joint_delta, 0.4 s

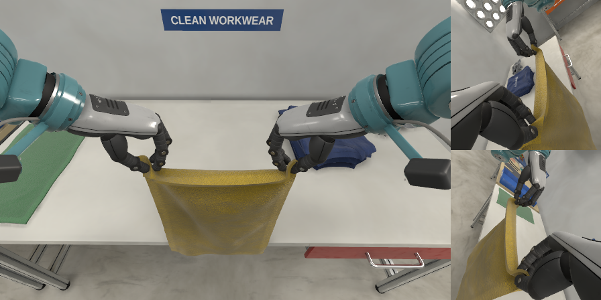R joints 72 45 -45 137 80 -87 25, 350 -106 1177, 6 0 -100, 52 85 3, 1, tips 16 41 122, 21 57 124, 5 57 123. L joints 66 46 -38 137 82 -90 19, 352 126 1177, 6 0 -100, -50 86 -3, 2, tips 16 -39 123, 22 -56 125, 4 -57 125. Torso joints 389. Base. Head 0 46. Camera 123 0 1446, 70 0 -72, 0 -100 0

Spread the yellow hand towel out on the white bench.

R494500496493491505492499t500509497i500493497m499500500 L494500495493489504495498t501488496i499510496m500503499
